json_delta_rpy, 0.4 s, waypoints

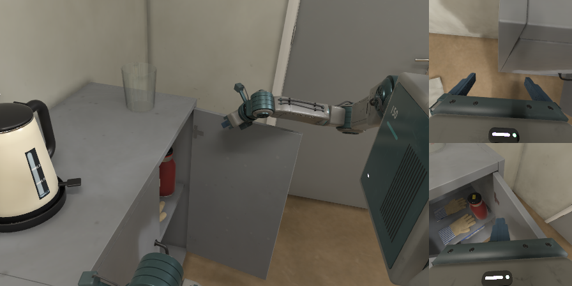R 511 -530 868, 57 -46 -68, -55 -83 10, 0. L 591 240 803, 43 0 -90, -1 -100 0, 110. Camera 392 538 1429, 12 -85 -51, -98 -19 8

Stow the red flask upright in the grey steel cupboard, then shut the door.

{"right": {"position": {"x": -29.3, "y": -60.6, "z": 46.7}, "rotation": {"roll": 3.7, "pitch": 18.3, "yaw": -4.0}}, "left": {"position": {"x": -0.1, "y": 0.3, "z": 0.0}}}
